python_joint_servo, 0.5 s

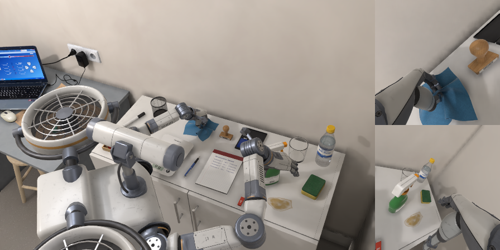R joints 99 15 -81 84 -117 88 -113, 531 8 233, 0 0 -100, 100 0 0, 96, tips 15 -12 123, 21 106 124, 4 106 125, -13 107 122, -28 104 102. L joints -6 60 15 85 40 -61 32, 411 550 12, 2 3 -100, -78 -63 -3, 0, tips 16 -43 120, 23 -58 123, 6 -58 123, -10 -40 59, -21 -40 53. Torso joints 484. Camera 95 -703 1303, 14 70 -70, 95 -29 -10
right.servo_j([1.733, 0.270, -1.418, 1.466, -2.034, 1.536, -1.975])
right.gripper.move(0.096)
right.move_thumb(0.015, -0.012, 0.123)
right.move_index(0.021, 0.106, 0.124)
right.move_middle(0.004, 0.106, 0.125)
right.move_ring(-0.013, 0.107, 0.122)
right.move_little(-0.028, 0.104, 0.102)
left.servo_j([-0.106, 1.051, 0.257, 1.488, 0.692, -1.056, 0.558])
left.gripper.move(0.000)
left.move_thumb(0.016, -0.043, 0.120)
left.move_index(0.023, -0.058, 0.123)
left.move_middle(0.006, -0.058, 0.123)
left.move_ring(-0.010, -0.040, 0.059)
left.move_little(-0.021, -0.040, 0.053)
torso.move(0.484)

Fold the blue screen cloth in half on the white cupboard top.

right.servo_j([1.733, 0.268, -1.418, 1.462, -2.034, 1.535, -1.976])
left.servo_j([-0.083, 1.049, 0.234, 1.460, 0.697, -1.051, 0.546])
left.move_thumb(0.016, -0.048, 0.119)
left.move_index(0.022, -0.053, 0.123)
left.move_middle(0.005, -0.052, 0.122)
left.move_ring(-0.011, -0.042, 0.056)
left.move_little(-0.021, -0.041, 0.051)
